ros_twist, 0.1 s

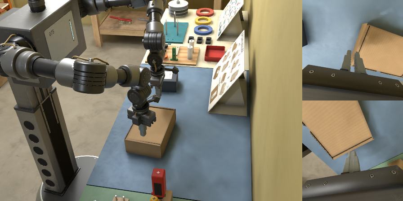R 521 -141 136, 0 0 -100, 97 -26 0, 0. L 504 130 137, 2 -1 -100, 9 -100 2, 10. Base. Camera 939 -1106 1103, -29 74 -61, 95 32 -6

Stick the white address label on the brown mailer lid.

right_twist: {linear: {x: 0.093, y: 0.039, z: 0.077}, angular: {x: 0.00, y: 0.00, z: 0.00}}
right_gripper: {position: 0.000}
left_twist: {linear: {x: -0.044, y: 0.247, z: 0.073}, angular: {x: -0.86, y: -0.51, z: 0.58}}
left_gripper: {position: 0.032}
cmd_vel: {linear: {x: 0.000, y: 0.000}, angular: {z: 0.00}}
